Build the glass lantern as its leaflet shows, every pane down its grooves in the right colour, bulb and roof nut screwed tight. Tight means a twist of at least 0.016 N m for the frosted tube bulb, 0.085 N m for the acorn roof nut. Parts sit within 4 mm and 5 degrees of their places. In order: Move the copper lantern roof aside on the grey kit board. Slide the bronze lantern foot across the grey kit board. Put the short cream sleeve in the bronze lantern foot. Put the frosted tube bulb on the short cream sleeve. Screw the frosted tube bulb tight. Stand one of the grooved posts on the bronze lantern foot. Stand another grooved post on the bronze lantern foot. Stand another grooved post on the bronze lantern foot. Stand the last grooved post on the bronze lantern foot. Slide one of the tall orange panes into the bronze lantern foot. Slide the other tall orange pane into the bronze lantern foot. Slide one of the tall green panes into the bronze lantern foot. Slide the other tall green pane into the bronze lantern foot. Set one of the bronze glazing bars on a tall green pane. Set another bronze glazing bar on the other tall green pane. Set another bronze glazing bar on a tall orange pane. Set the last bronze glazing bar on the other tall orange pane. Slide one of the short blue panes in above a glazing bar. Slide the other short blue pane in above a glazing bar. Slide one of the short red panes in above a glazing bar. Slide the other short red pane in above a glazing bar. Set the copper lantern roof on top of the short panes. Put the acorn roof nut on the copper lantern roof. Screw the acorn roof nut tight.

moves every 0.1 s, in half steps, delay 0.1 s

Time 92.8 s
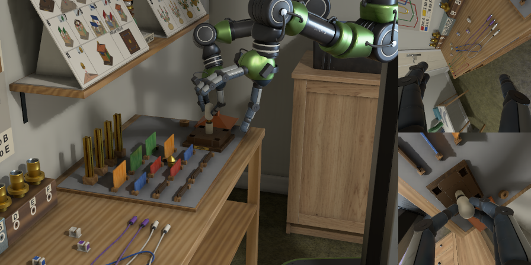C522 R504666710489598518444478580017t500482645i512516647m488516646e584586723 L511614562437571469564571531126t500575645i512426647m488426647e606588616

R496500500499646503500
R496498502499646503500
R496498502499646503500
R497500503499640503500
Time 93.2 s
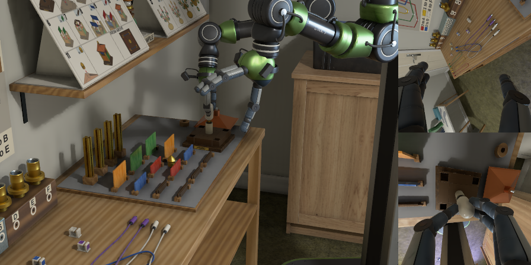C522 R504666710506598521523478595017t500482645i512516647m488516646e588587724 L511614562437571469564571531126t500575645i512426647m488426647e606588616

R497500503499626503500
R499500503499586503500
hold
R501498502501516502500t500506498i500496499
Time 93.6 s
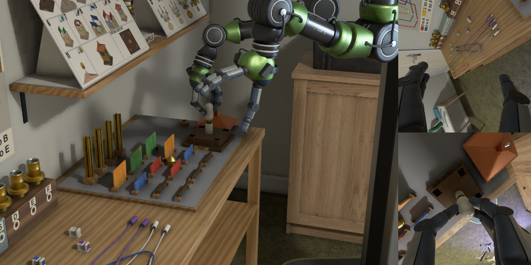C522 R503666710518598511581479555017t500482645i512516647m488516646e591587724 L511614562437571469564571531126t500575645i512426647m488426647e606588616

Rt500505498m500498499
hold
hold
Rt500502500i500498500m500499500
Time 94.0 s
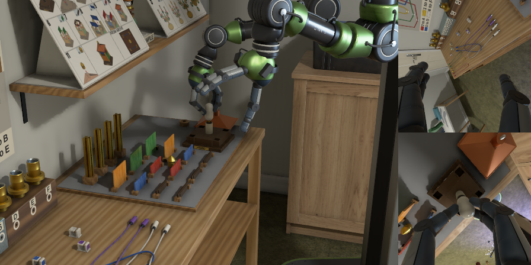C522 R503666710518598510584479549018t500481646i512517647m488517646e592587724 L511614562437571469564571531126t500575645i512426647m488426647e606588616

Rt500500501i500499500m500499500
Rt500498500i500501500m500501500
Rt500497500i500503500m500503500
Rt500496500i500504500m500504500
R502500499t500494500i500507500m500507500
Ri500506499
Ri500504499
hold
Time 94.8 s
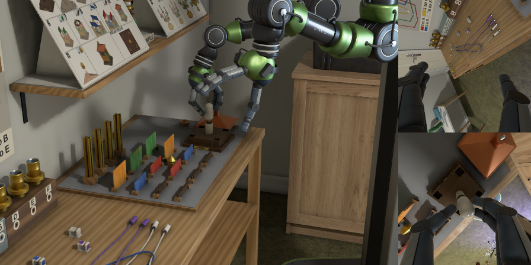C522 R503666710518598511584479549030t500475646i512523647m488523646e592587724 L511614562437571469564571531126t500575645i512426647m488426647e606588616

hold
R503498501500482500500
R504498500500450500500
R504498500500414500500
